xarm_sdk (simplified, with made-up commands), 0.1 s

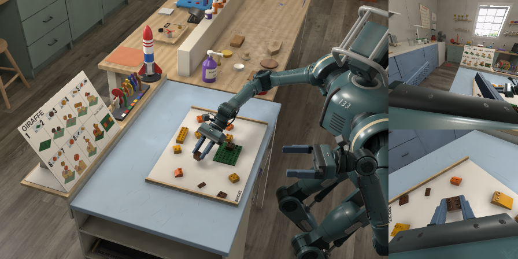R 616 -60 67, 60 51 -62, 66 -75 1, 30. L 412 364 397, 98 -18 -7, -19 -97 -13, 110. Base. Camera 785 1240 1221, -9 -78 -62, -99 10 2
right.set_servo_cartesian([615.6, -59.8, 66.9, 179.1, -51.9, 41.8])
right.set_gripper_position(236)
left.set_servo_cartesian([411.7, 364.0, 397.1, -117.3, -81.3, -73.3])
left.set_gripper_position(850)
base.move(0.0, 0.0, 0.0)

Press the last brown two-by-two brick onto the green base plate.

right.set_servo_cartesian([563.8, -77.7, 62.9, 179.1, -51.9, 51.8])
right.set_gripper_position(0)
left.set_servo_cartesian([411.5, 363.9, 397.3, -117.4, -81.3, -73.1])
base.move(-0.1, -0.1, 0.0)
